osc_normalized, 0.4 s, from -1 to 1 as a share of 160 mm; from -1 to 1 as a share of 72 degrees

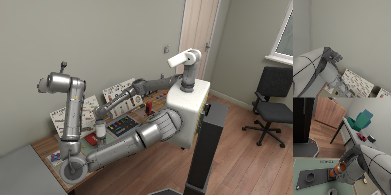R 562 61 98, 1 -2 -100, -60 80 -2, 36, tips 14 24 134, 26 76 136, 7 77 135, -11 44 71. L 642 279 648, 27 -74 -62, -92 -38 5, 104, tips 9 10 133, 25 -112 135, 6 -113 135, -11 -113 131. Base. Camera -113 878 1152, 34 -77 -53, -90 -43 5

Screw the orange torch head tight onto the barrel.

[-0.006, 0.004, -0.002, 0.001, 0.001, -0.512, 0.63, 0.002, 0.056, -0.022, -0.007, -0.043, -0.014, 0.002, -0.037, -0.015, 0.000, 0.000, -0.024, 0.001, 0.002, -0.001, 0.000, 0.000, 0.000, -1.00, 0.000, 0.000, 0.000, 0.000, 0.000, 0.000, 0.000, 0.000, 0.000, 0.000, 0.000, 0.000, 0.000, 0.000, 0.000]
